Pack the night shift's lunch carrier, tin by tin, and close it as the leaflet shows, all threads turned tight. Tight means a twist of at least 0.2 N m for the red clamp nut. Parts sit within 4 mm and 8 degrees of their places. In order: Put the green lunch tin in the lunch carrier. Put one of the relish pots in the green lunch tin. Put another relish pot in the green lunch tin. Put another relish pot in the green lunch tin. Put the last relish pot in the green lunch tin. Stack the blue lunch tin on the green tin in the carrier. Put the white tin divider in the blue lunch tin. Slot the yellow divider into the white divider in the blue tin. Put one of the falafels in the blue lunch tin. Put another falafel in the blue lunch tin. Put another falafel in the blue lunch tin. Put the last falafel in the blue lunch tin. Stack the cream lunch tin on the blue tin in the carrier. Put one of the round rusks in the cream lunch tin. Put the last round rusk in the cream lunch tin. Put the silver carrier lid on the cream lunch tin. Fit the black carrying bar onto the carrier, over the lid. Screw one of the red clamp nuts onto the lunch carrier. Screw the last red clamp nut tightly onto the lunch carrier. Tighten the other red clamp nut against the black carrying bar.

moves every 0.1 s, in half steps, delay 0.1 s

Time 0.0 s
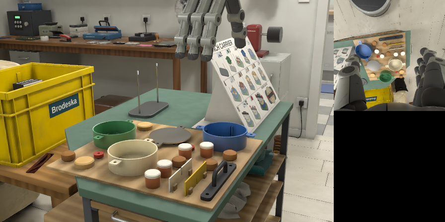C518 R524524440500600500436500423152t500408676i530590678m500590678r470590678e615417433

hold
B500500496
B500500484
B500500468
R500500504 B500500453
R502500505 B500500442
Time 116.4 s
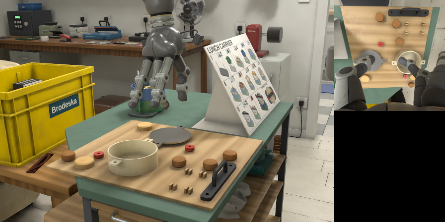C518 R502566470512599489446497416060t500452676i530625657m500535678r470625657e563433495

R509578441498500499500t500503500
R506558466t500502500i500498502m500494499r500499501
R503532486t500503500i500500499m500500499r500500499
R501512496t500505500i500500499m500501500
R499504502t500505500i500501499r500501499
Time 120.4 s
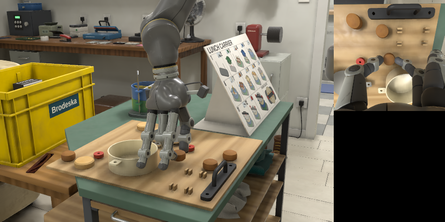C518 R503587460513598488445498417030t500472676i530612668m500525677r470611668e553443492

R491460554498508499500
R486466582500512500500
R485464603501516498500
R482462613501520498500
R480462618500520500500
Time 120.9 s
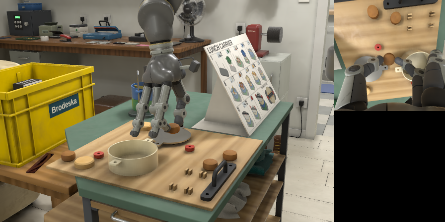C518 R499576483512598487434498425030t500472676i530612668m500525677r470611668e560438503

R481462619500520500500
R481460619500520500500
R480460618500518500500
R480462618500518500500
R481462619500520500500
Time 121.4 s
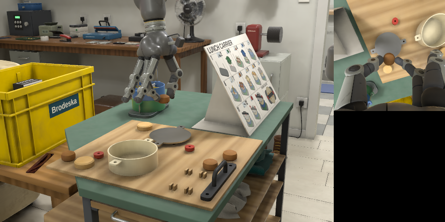C518 R494565516509598484422497438030t500472676i530612668m500525677r470611668e566439514

R481462619502520501500
R480462618503520499500
R480462618501518498500
R480464618500518500500
R481466619502520501500
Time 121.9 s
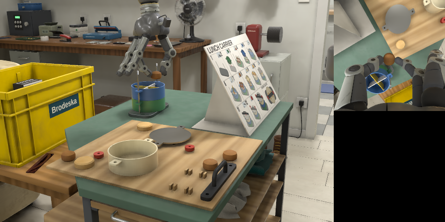C518 R488554549506598483412497453030t500472676i530612668m500525677r470611668e567446524

R482476611502518501500
R483494598500516500500
R487524576500512500500
R492548550502508501500
R495560526502504501500
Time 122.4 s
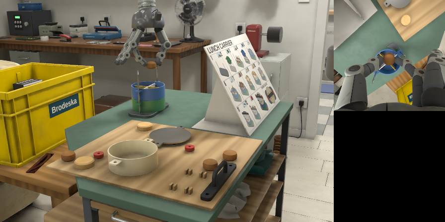C518 R484556573504598482406498466030t500472676i530612668m500525677r470611668e562463533

R497558509
R499542502
R500522500
hold
R498502499
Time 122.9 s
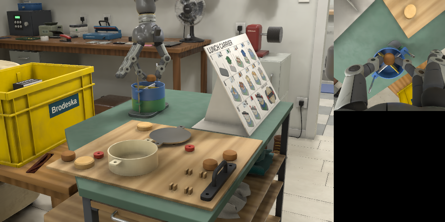C518 R484566574504598482406498466030t500472676i530612668m500525677r470611668e560468535

hold
R501500498
hold
hold
hold
R500508500500502500500
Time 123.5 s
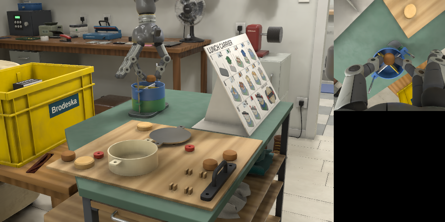C518 R484566574504598483406497466030t500472676i530612668m500525677r470611668e560468534

R500518500
R503526499
R500528500
R500522500
R500514500
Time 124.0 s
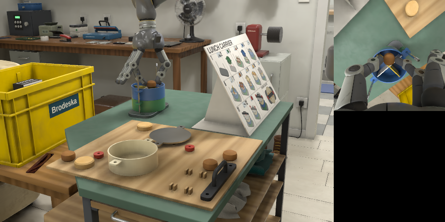C518 R484572574503598482406497467030t500472676i530612668m500525677r470611668e560471535

hold
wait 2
Rt500502500i500503498m500498500r500503498
Rt500500501i500501500m500499500r500501500
Rt500498500m500501500
Rt500497500m500503500
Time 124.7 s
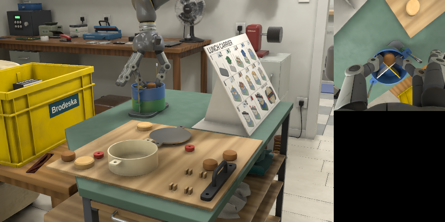C518 R484573574503598483406497467031t500471676i530612667m500525678r470612668e560471535

Rt500496499i500498501m500504499r500498501
Rt500496500i500500501m500505500r500500501
Ri500507495r500508494
Rt500498500i500510492r500511492
Ri500507494r500507494
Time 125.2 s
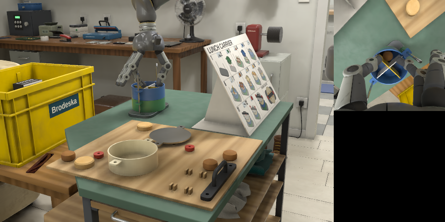C518 R484573574503598483406497467040t500467676i530615665m500530678r470615666e560471535

Rt500499500i500505496m500501500r500505495
Ri500505496r500505495
Rr500505496
Ri500505495r500504497
R500498500i500504496
